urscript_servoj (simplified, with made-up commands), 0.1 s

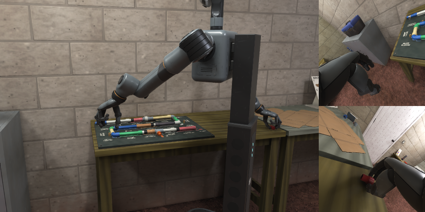R joints 8 80 -119 105 -134 42 44, -223 -422 19, -22 -6 -97, -94 -26 23, 21, tips 17 30 121, 25 67 123, 6 68 123, -13 40 65. L joints -59 82 17 128 30 -31 57, 386 457 183, 0 1 -100, -99 -14 0, 56, tips 16 -11 123, 27 -83 124, 6 -83 124, -13 -40 67. Torso joints 782. Base. Camera -359 1380 543, 46 -86 -23, -88 -47 0
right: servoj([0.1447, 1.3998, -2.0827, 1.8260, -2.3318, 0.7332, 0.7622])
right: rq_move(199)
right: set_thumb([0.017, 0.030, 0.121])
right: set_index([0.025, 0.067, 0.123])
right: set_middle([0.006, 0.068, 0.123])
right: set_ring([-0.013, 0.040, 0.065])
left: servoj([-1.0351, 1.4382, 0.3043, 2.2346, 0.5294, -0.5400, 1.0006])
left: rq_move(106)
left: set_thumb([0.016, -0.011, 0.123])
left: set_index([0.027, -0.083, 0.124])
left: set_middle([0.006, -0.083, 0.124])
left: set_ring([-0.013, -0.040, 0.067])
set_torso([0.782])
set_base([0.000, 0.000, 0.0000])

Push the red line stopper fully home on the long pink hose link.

right: servoj([0.1457, 1.3899, -2.0836, 1.8138, -2.3153, 0.7354, 0.7502])
right: rq_move(157)
right: set_thumb([0.017, 0.020, 0.124])
right: set_index([0.026, 0.074, 0.125])
right: set_middle([0.006, 0.073, 0.124])
right: set_ring([-0.013, 0.041, 0.067])
left: servoj([-1.0383, 1.4378, 0.3086, 2.2368, 0.5308, -0.5413, 0.9995])
left: rq_move(105)
left: set_middle([0.006, -0.084, 0.124])
set_base([0.000, 0.000, -0.0004])
